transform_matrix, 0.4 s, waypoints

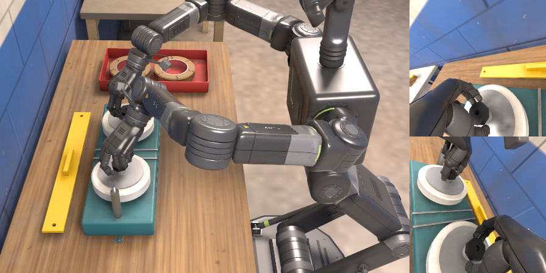R 574 -115 939, -1 0 -100, 72 69 0, 45, tips 15 17 124, 24 76 126, 7 77 125, -10 40 66, -21 39 59. L 573 111 939, 0 1 -100, -73 -69 0, 45, tips 15 -17 125, 24 -77 125, 6 -76 125, -10 -40 66, -21 -39 59. Base. Camera 396 986 1851, -4 -73 -68, -100 2 4
right matrix: -0.690 0.724 -0.005 0.574 0.724 0.690 0.004 -0.115 0.007 -0.001 -1.000 0.939; gripper: 0.045; thumb: 0.015 0.017 0.124; index: 0.024 0.076 0.126; middle: 0.007 0.077 0.125; ring: -0.010 0.040 0.066; little: -0.021 0.039 0.059
left matrix: 0.687 -0.726 -0.004 0.573 -0.726 -0.687 0.008 0.111 -0.008 -0.002 -1.000 0.939; gripper: 0.045; thumb: 0.015 -0.017 0.125; index: 0.024 -0.077 0.125; middle: 0.006 -0.076 0.125; ring: -0.010 -0.040 0.066; little: -0.021 -0.039 0.059
base: 0.000 0.000 0.000

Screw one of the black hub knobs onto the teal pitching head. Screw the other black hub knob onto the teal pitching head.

right matrix: -0.688 0.726 0.000 0.572 0.726 0.688 0.005 -0.114 0.004 0.003 -1.000 0.942; gripper: 0.033; thumb: 0.015 0.024 0.123; index: 0.023 0.069 0.125; middle: 0.007 0.075 0.124
left matrix: 0.685 -0.729 0.001 0.571 -0.729 -0.685 0.004 0.112 -0.002 -0.004 -1.000 0.941; gripper: 0.025; thumb: 0.015 -0.027 0.124; index: 0.023 -0.074 0.125; middle: 0.006 -0.071 0.125
